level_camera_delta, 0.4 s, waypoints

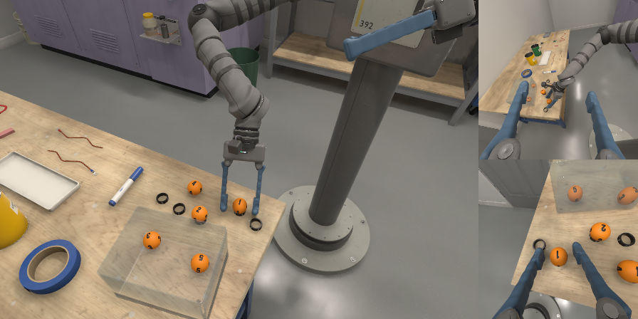R 5 597 419, -8 78 -62, -99 0 13, 62. L 207 226 503, -84 51 18, 38 33 86, 124. Camera 1425, 0 72 70, 100 -1 0

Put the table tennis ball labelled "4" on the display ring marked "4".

R500495500500500500502
